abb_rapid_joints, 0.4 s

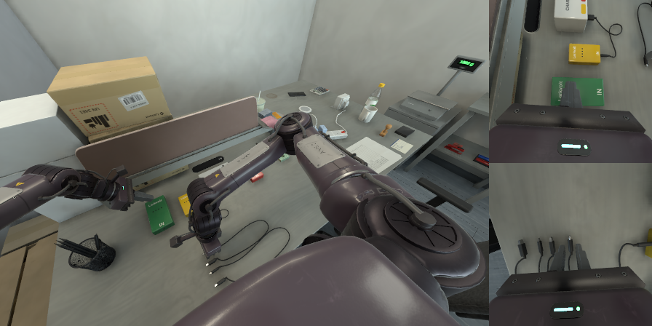R joints 80 27 -108 114 -62 -16 83, 336 -24 37, 0 17 -99, 100 0 0, 20. L joints 89 29 -112 66 -45 36 44, 600 90 105, -3 -57 -82, -100 5 0, 0. Torso joints 706. Base. Camera 124 -42 666, 57 -37 -74, -54 -84 0
T_ROB_R: MoveAbsJ [80.2,27.2,-108.5,114.4,-62.2,-16.5,83.2], vmax, fine, tool0;
T_ROB_R: g_MoveTo 19.9;
T_ROB_L: MoveAbsJ [89.2,29.5,-112.0,65.7,-45.0,35.6,44.2], vmax, fine, tool0;
T_ROB_L: g_MoveTo 0.0;
Set_torso [705.6];
Set_base [0.0,0.0,0.0];

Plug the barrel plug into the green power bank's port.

T_ROB_R: MoveAbsJ [77.5,26.7,-110.1,111.7,-59.6,-18.4,80.2], vmax, fine, tool0;
